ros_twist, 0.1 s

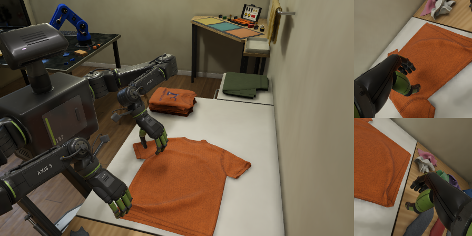R 402 -114 103, -4 0 -100, 100 7 -4, 42, tips 15 19 125, 21 75 126, 4 76 125, -13 75 121, -28 78 109. L 358 144 116, -6 0 -100, -100 0 6, 42, tips 15 -19 124, 21 -75 125, 4 -75 125, -13 -76 122, -28 -78 109. Base. Camera 826 -476 776, -41 72 -56, 88 48 -2

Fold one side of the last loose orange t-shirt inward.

right_twist: {linear: {x: 0.009, y: 0.000, z: -0.004}, angular: {x: 0.00, y: 0.00, z: 0.00}}
right_gripper: {position: 0.042}
right_thumb: {thumb_x: 0.000, thumb_y: 0.000, thumb_z: 0.000}
right_index: {index_x: 0.000, index_y: 0.000, index_z: 0.000}
right_middle: {middle_x: 0.000, middle_y: 0.000, middle_z: 0.000}
right_ring: {ring_x: 0.000, ring_y: 0.000, ring_z: 0.000}
right_little: {little_x: 0.000, little_y: 0.000, little_z: 0.000}
left_twist: {linear: {x: 0.010, y: 0.001, z: -0.004}, angular: {x: 0.00, y: 0.00, z: 0.00}}
left_gripper: {position: 0.042}
left_thumb: {thumb_x: 0.000, thumb_y: 0.000, thumb_z: 0.000}
left_index: {index_x: 0.000, index_y: 0.000, index_z: 0.000}
left_middle: {middle_x: 0.000, middle_y: 0.000, middle_z: 0.000}
left_ring: {ring_x: 0.000, ring_y: 0.000, ring_z: 0.000}
left_little: {little_x: 0.000, little_y: 0.000, little_z: 0.000}
cmd_vel: {linear: {x: -0.027, y: -0.002}, angular: {z: 0.09}}
